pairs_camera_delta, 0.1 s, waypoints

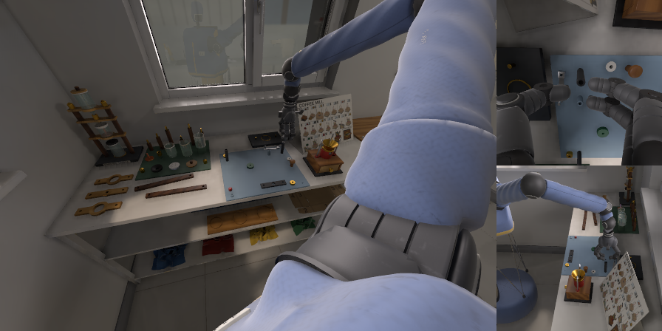R 207 -165 950, 0 75 66, 17 65 -74, 23, tips 0 -24 159, 15 22 160, -15 22 160. Base. Camera 629, 0 -75 -66

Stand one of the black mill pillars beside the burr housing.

position x=+0 y=+8 z=+7 rotation rx=+0.4 ry=+0.1 rz=-0.2 grip=+1 thumb thumb_x=+0 thumb_y=-1 thumb_z=+0 index index_x=+0 index_y=+0 index_z=+0 middle middle_x=+0 middle_y=+0 middle_z=+0 | base forward=+0 left=+0 turn_left=+0.0
